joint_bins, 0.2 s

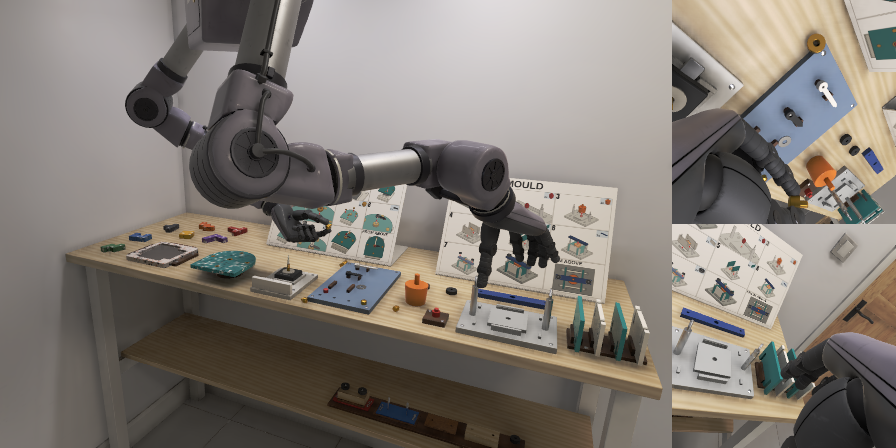R joints -28 24 122 24 -47 -3, 359 -321 221, 13 3 -99, 96 26 14, 96, tips 15 -12 123, 26 105 124, 5 106 125, -16 106 122, -40 102 103. L joints -43 18 108 89 -35 83, 229 191 155, 66 -74 11, -12 5 99, 2, tips 15 -34 125, 21 -57 126, 5 -44 67, -12 -41 59, -27 -39 54. Torso joints 790. Base. Camera -177 -902 511, 36 89 -28, 93 -37 2

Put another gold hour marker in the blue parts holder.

128 128 128 128 128 128 255 128 128 128 128 128 128 128 128 128 128 128 128 128 128 128 128 121 126 131 126 147 0 128 128 128 128 128 128 128 128 128 128 128 128 128 128 128 128 128 128 128
